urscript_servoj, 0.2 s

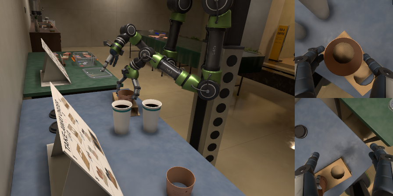R joints -11 1 132 20 -90 124, 512 -135 203, 38 -17 -91, -42 -91 0, 126, tips 0 -72 146, 12 72 146, -12 71 146. L joints -34 -11 127 -8 -73 160, 427 66 106, 24 25 -94, 71 -71 -1, 94, tips 0 56 145, 12 -55 147, -12 -55 147. Torso joints 615. Base. Camera 556 1060 520, -22 -89 -39, -97 21 6
servoj([-0.1893, 0.0130, 2.3000, 0.3435, -1.5683, 2.1677]) # right
rq_move(0) # right
set_thumb([0.000, -0.072, 0.146]) # right
set_index([0.012, 0.072, 0.146]) # right
set_middle([-0.012, 0.071, 0.146]) # right
servoj([-0.5859, -0.1865, 2.2117, -0.1395, -1.2785, 2.7971]) # left
rq_move(64) # left
set_thumb([0.000, 0.056, 0.145]) # left
set_index([0.012, -0.055, 0.147]) # left
set_middle([-0.012, -0.055, 0.147]) # left
set_torso([0.615])
set_base([0.000, 0.000, 0.0000])

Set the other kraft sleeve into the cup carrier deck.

set_thumb([0.000, -0.073, 0.146]) # right
rq_move(52) # left
set_thumb([0.000, 0.060, 0.145]) # left
set_index([0.012, -0.058, 0.147]) # left
set_middle([-0.012, -0.059, 0.147]) # left
